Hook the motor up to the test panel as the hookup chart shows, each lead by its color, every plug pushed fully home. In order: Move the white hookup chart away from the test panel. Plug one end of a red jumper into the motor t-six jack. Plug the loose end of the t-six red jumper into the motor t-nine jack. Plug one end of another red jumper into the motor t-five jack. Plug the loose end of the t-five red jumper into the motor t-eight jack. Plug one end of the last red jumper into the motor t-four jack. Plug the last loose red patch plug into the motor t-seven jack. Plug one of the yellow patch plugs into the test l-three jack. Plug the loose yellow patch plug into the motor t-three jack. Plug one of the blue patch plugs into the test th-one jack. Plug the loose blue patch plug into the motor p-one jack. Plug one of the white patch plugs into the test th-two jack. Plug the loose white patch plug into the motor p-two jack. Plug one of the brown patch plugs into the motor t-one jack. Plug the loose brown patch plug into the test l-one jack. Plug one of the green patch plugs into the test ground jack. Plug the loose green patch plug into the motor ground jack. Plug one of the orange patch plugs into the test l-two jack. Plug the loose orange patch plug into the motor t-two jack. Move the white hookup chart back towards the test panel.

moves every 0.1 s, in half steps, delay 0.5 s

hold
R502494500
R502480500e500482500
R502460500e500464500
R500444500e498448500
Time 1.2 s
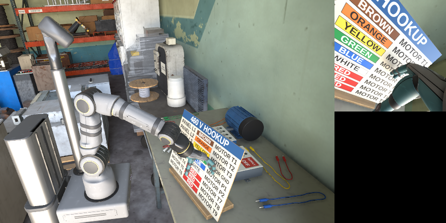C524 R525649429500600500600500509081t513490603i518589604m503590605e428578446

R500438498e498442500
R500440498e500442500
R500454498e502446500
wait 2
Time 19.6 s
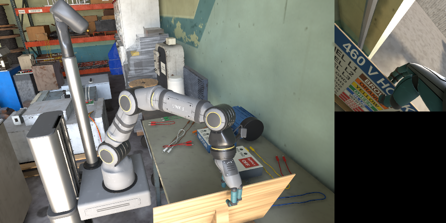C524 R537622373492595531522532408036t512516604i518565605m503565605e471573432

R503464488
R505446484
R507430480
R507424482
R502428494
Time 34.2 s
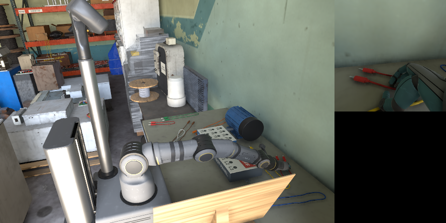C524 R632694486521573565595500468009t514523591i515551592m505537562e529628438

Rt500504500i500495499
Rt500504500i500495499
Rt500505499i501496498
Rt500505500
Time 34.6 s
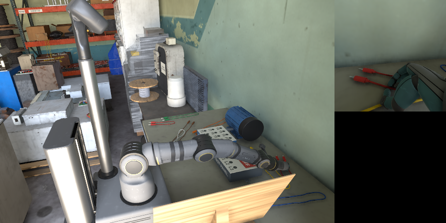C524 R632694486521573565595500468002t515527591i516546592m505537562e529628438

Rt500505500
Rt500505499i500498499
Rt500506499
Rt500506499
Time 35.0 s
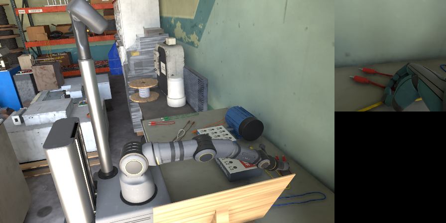C524 R632694486521573565595500468000t515531591i516541591m505537562e529628438

hold
Rt500507498
Rt501503498i500498499
Rt501505496i501496497m500500499
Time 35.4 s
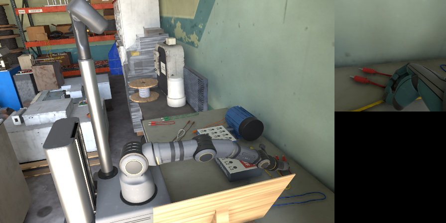C524 R632694486521573565595500468000t514533592i517542592m505537562e529628438

Rt502508495i502493495m500500497
R500496498t502512493i502490493
R500488498m500500497
R500472492m500500497
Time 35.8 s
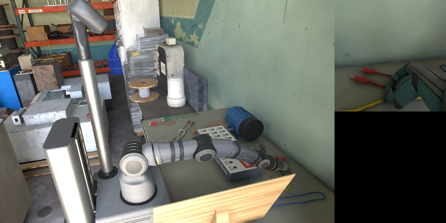C524 R632694486521573565595500468000t514534592i516543592m505537562e529628438

R497456482
R492448460m500500497
R487448439
R482466421t501508495i501493495m500500498
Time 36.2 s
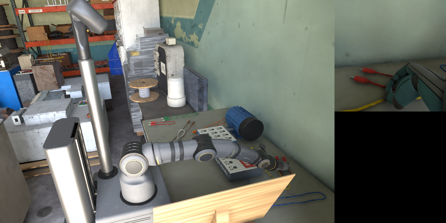C524 R632694486521573565595500468000t514535591i516542592m505537560e529628438

R481488415t501503498i501497498m500500498
R482514427t501502498i500499498
R487530445m500500501
R492536466
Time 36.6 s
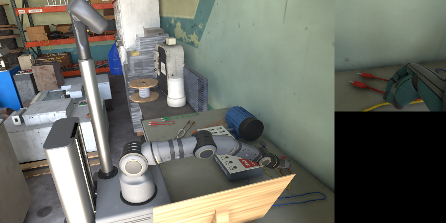C524 R631687482522573565595500468000t514535591i516542592m505537556e529620434

R495534482m500500502
R498522492
hold
R500504500t501502498i501499499m500500501
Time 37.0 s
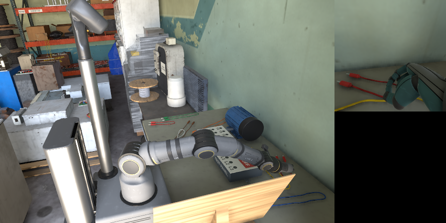C524 R629687470522573565595500468000t514535591i517543591m505537555e528616424

hold
hold
Rt500501499
hold
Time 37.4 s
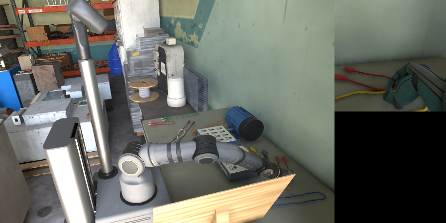C524 R628691468521573565595500468000t514535590i516543591m505537556e529619422

hold
hold
R500498500
Rt500502499
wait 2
Rt501501500i500499500
R500496498t500493507i498509508m500500502
Rt498474514i497527515m500499504
R500494500t499466513i498535513m500500505
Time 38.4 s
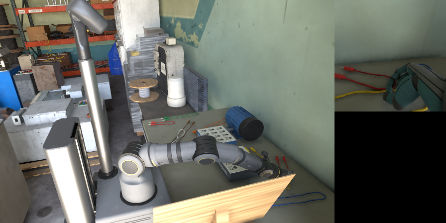C524 R628691468521573565595500468000t514534590i517544591m505537557e529619422

Rt500470508i497527506
R500494500t499482502i498516500m500500502
Rt499491500
R500494498
Rt500499500
R500494500i500499500
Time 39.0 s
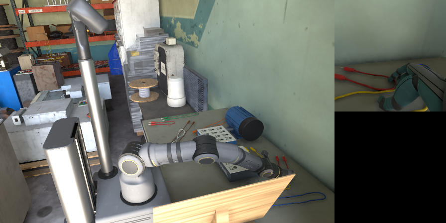C524 R628691468521573565595500468039t513505604i514576606m505537562e529619422

hold
R500496500
hold
hold
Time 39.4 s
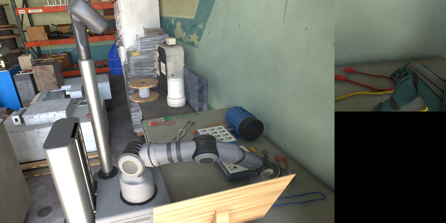C524 R628690468521573565595500468050t512496604i513582605m505536563e529618422

hold
hold
R494498500
R488496503
R482494505
